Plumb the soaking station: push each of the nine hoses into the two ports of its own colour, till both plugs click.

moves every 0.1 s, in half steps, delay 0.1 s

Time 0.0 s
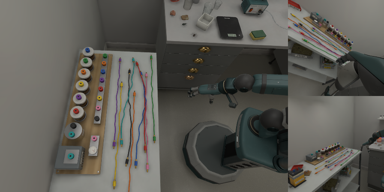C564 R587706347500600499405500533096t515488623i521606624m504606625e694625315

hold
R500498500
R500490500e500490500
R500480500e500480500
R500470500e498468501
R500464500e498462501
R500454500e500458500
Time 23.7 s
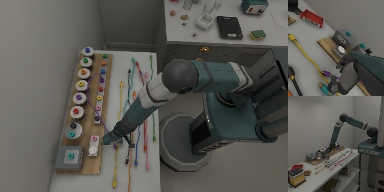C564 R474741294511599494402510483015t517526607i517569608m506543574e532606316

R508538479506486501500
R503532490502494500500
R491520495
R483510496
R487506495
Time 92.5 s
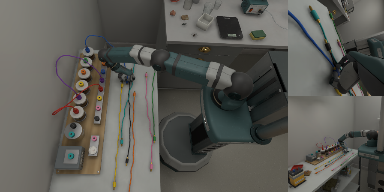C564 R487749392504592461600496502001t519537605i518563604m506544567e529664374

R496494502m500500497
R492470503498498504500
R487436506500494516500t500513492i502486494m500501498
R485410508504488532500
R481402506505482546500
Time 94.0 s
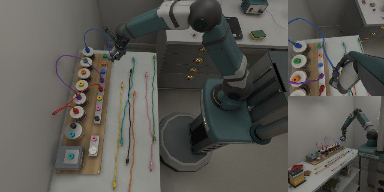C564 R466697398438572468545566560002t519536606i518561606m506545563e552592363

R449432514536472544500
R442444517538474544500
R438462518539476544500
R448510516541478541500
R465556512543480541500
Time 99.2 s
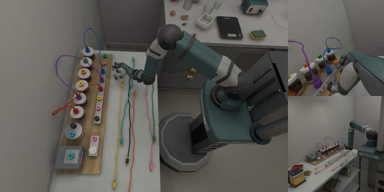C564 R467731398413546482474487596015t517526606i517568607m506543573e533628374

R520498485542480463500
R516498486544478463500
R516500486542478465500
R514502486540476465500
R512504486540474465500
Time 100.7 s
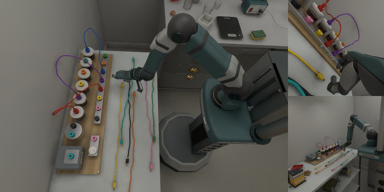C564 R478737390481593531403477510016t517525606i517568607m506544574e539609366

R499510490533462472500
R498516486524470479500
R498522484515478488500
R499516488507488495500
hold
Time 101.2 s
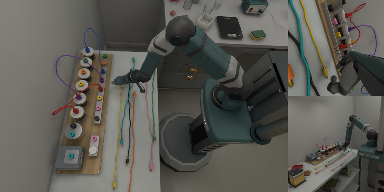C564 R478741388487587548402496480016t517525606i517568607m506544574e537610363

R500500498500500500500
hold
R500504500
R505520495496504498500
R509538491492506497500
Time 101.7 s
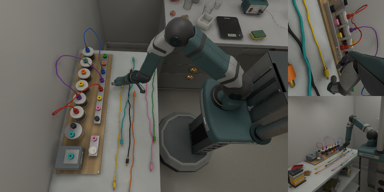C564 R478742388487587548402496480016t517525606i517568607m506544574e537610363

R507544491
R503534496496502500500
R500518500
R500506500
R500504500500500500500
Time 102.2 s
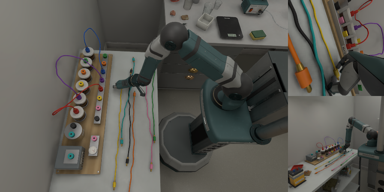C564 R479749386489589544402497483016t517526606i517568607m506544574e534616364

hold
Rt501504501i501496501
hold
Ri501495501
Rt500503500i500495500
Rt501503500i500495500
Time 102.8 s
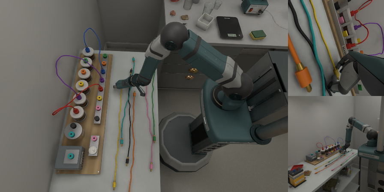C564 R479749386489589544402497483011t517528606i518565608m506544574e534616364

Ri501495500
Rt501497500i501495500
Ri500495500
Ri500495500
Ri500496501
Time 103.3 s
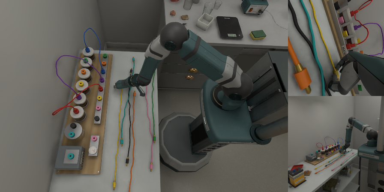C564 R479749386489589544402496483007t517529606i519558607m506544574e534617364

Ri500496501
Rt500503500i500498499
Rt500510497i501493496m500500497
Rt501515494i502489492
Rt502514494i503487492m500500497
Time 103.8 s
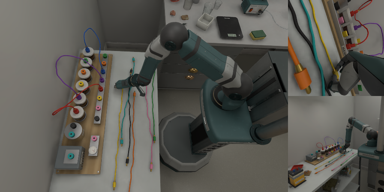C564 R479749386489589544402496483005t517530606i519555607m507544574e534616364

Rt503515493i503484491m500500497
Rt502514493m500500497
Rm500500497
hold
Rm500500497
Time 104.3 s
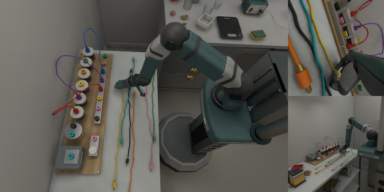C564 R479749386489589544402496483002t517533606i519556608m507544568e534616364

R500504502
R498490500
R498470498m500500497
R494440497495506505500t502511493i503485491
R491418493484518514500t501507495i502489494
R489412491474528521500t501504496i502491495m500501498
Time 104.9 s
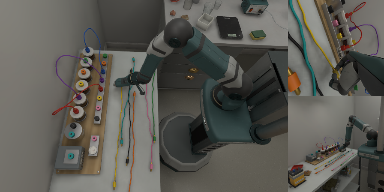C564 R478741385488590542401494486002t518533607i519556608m507544563e536611362

R485414490467534526500
R482416486463534529500
R480418484463534529500
R480418482461532531500
R475420479459530531500t500505496m500500501
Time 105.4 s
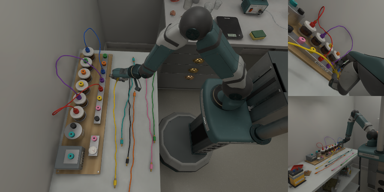C564 R473719381474595518407471520003t518533607i519556609m507545562e546597358

R473422475457528531500
R469422474457526531500
R462426472455524530500t500506496i501489494
R456430473453522530500t501507495i502488493
R447440474453520530500t501509494i503486492
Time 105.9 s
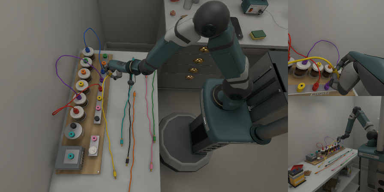C564 R464698373450586491425463555003t518533607i518556608m507545563e554588353

R435452478453518530500t501511493i503485491
R424476487451518530500t501513492i504484489
R417498496451518530500i504483489
R418522504451516530500
R423538509451516530500
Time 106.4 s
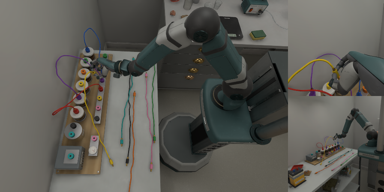C564 R445690369427561469445475580003t518533607i518556608m507545563e549592352

R421556516455514526500
R416572518460512523500
R425578517474508515500
R443576515
R467562512
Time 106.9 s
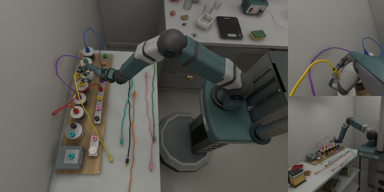C564 R424705371415534461456494590003t518533607i518556608m507545563e531616355

R485550508
R495532507
Rt500509494i503487492m500500499
R502504502t500504496i502491495
R502502500500500500500
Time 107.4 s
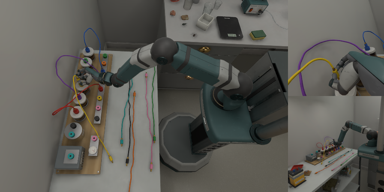C564 R421714373414534461457494590003t518533607i518556608m507545562e527627356

hold
hold
R504506502504500500500
R506512501508498499500
R504516500
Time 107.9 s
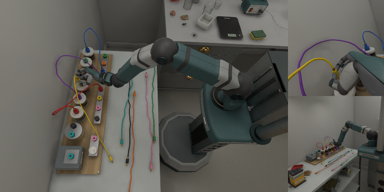C564 R421715373415535461456492590003t518533607i519556609m507545562e527628356

R500516500504500500500
R500516500
R500514500500500500500
R500510500
Rt499506496i501489494m500500501
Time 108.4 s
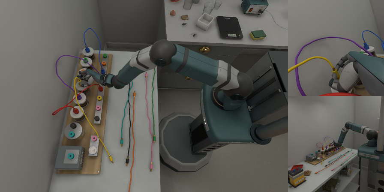C564 R421718373415536462456490589003t518533607i519556608m507545562e526631357

Rt500508495i502487493
Rt500506496i503489494
Rt500508495i503487493
R500502498t500506496i501489494m500500499
R500506500
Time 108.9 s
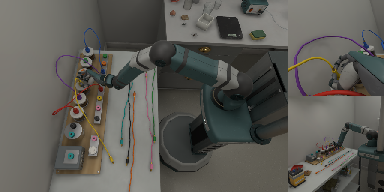C564 R422719373415536462456490589003t518533607i521556609m507545563e526631357

R502514498t500508495i501488493
R503520496t500509494i501486491
R502524496t500511493i499485490m500500501
R502530498t500512493i499483489
R502532496
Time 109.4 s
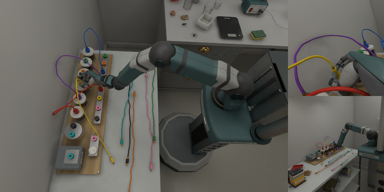C564 R422721372415535462456490589002t520534606i520557609m507545562e525633357

R502526496500500498500t500513493
hold
hold
R502506500t499507497i501490494
R502500502t500501500i500498500
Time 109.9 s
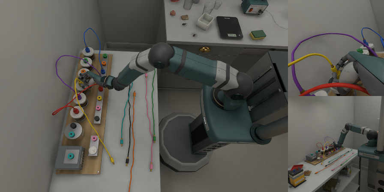C564 R421723372415536461456490589002t520534605i519557609m507545563e525635357

R500498500t500498500i500501500
R502500502t500496501i500503500
R516498502t499491500i500510499m500499502
R534496502500502500500t498491499i499512498m500499506
R554492500t497490501i499509498
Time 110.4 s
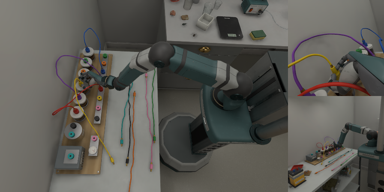C564 R424722372415537462456490589012t519528606i518565609m507544564e525634357

R572492495500502500500t498498500i499502499m500500506
R595492487t499501501m500500506
R616492478500502500500t499503500
R628492473t499502500i500499500
R629490468t499502500
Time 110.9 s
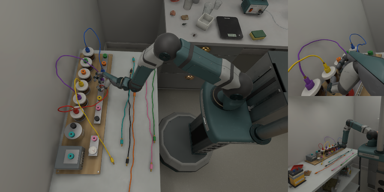C564 R447720370414537464458490590017t517524606i517569607m507544573e529623358

R624486463502498498500m500500501
R620482455507496495500
R601474432518486486500t501500500
R576470408529474476500
R548470396535466474500
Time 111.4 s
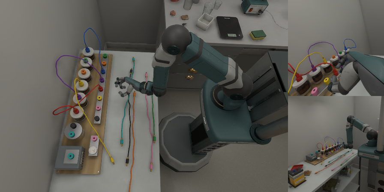C564 R478715358420546462451486586015t517526607i517569607m507544574e534612355

R529476392537462473500t500499500
R513486390537458475500
R501496389538456477500
R491504388538454479500
R483512391538454479500
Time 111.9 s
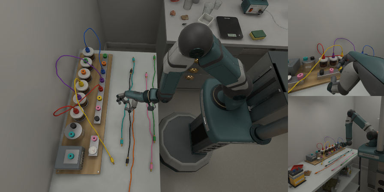C564 R484713332447574460422475557016t517525606i517569607m507544574e543596340

R477518394536454482500
R475522394536454484500
R471526395537454486500
R469530397537454486500
R468534399537454488500
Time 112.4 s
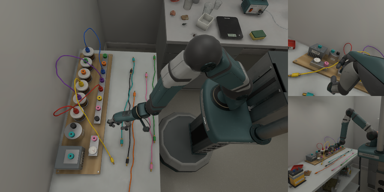C564 R479719306474592472404476512016t517525607i517569607m507544574e546594327

R468536401535452490500
R472544403535452490500
R475550406535452492500
R479556422531456492500
R485558439527464493500
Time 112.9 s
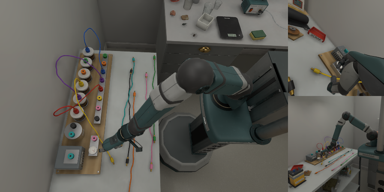C564 R472731283490599497407490465016t517525607i517569607m507544574e542602314

R493552461516476496500
R499542476506488499500
R501524488
R502508496
hold
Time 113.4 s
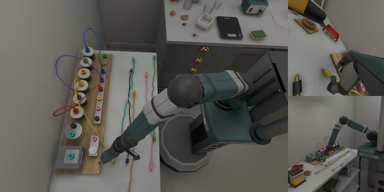C564 R471741276493600506413496450016t517525607i517569607m507544574e537613308

R502500502500500500500
R502504500500502500500
R504520498494508497500
R507536493489516493500
R505540495491512495500
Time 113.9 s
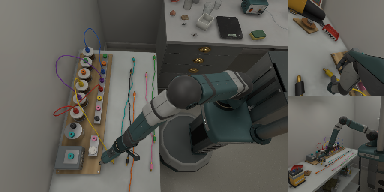C564 R472744275495600503411497454016t517525607i517569607m507544574e537614307

R502532498
R502518500
hold
hold
hold
Rt500505500i500495500
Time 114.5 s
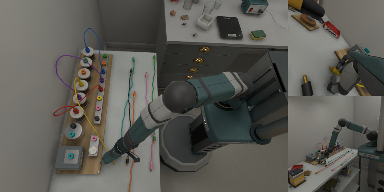C564 R472750275496600500410497457016t517525607i517569607m507544574e534619306

hold
hold
Ri500495500
Rt500501500
Rt500497500i500495500
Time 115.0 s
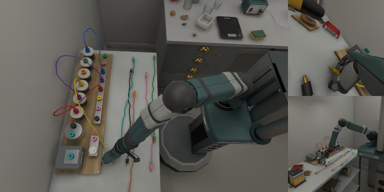C564 R472750275496600500410497457008t517530607i518562608m507544574e534619306

Ri501495500
Ri501495500
Ri500495500
Rt500499500i500495500
Ri500495500
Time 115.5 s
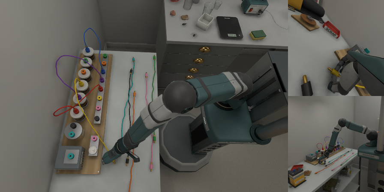C564 R472750275496600500410497457007t517527607i519556608m507544574e534619306

Rt501504499i501498499
Rt501511496i501493495m500500497
Rt502516493i503489491
Rt501515493i503486490m500500497
Rt501515493i504482489m500500497
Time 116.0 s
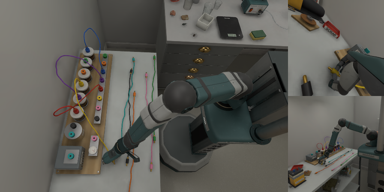C564 R472750275496600500410497457002t518532606i519555608m507544572e534619306

Rm500500497
Ri504482489m500500497
Ri504482488m500500497
R498488504500502500500
R495468513m500500497
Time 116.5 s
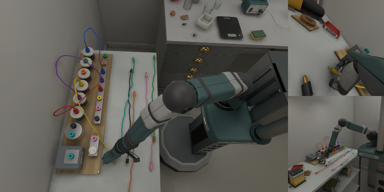C564 R472749275496600500410497457002t518533607i518556609m507544567e534619306

R493444525500502502500
R490422537503500506500i504482487m500500497
R484404552508496513500
R480394567515490520500
R477394579519488524500m500501499
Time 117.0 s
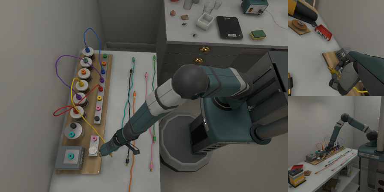C564 R469731284489599504410492456002t518533607i519556609m507544564e539606312

R475398590521488526500
R471404596523490525500
R470410600525492525500
R470414604527492527500
R469418609531494526500
